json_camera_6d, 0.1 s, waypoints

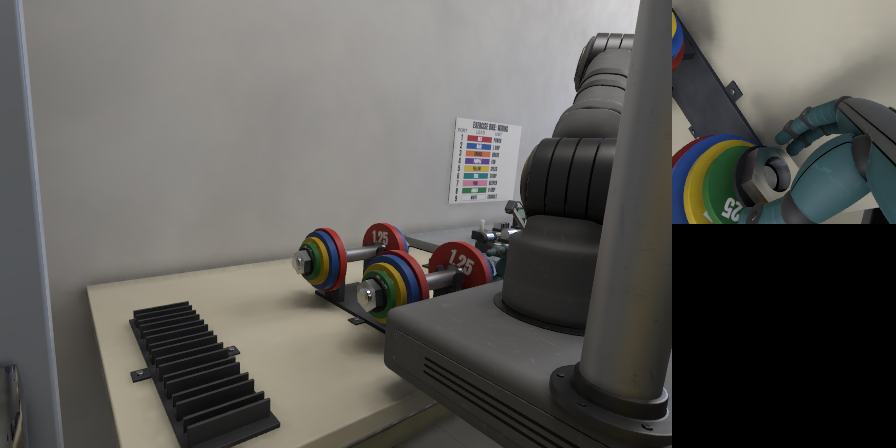R 285 87 748, -82 8 -57, -19 90 40, 57, tips 13 4 105, 20 74 105, 5 74 106. Base. Camera 301, 4 -98 -18
{"arm": {"position": [0.285, 0.087, 0.748], "rotation": [-0.538, -0.434, 0.723, -0.191, 0.898, 0.397], "gripper": 0.057, "thumb": [0.013, 0.004, 0.105], "index": [0.020, 0.074, 0.105], "middle": [0.005, 0.074, 0.106]}, "base": [0.000, 0.000, 0.000]}

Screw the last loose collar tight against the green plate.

{"arm": {"position": [0.285, 0.086, 0.748], "rotation": [-0.389, -0.800, 0.457, -0.426, 0.596, 0.681], "gripper": 0.058, "thumb": [0.013, 0.004, 0.105], "index": [0.020, 0.074, 0.105], "middle": [0.005, 0.075, 0.106]}, "base": [0.000, 0.000, 0.000]}
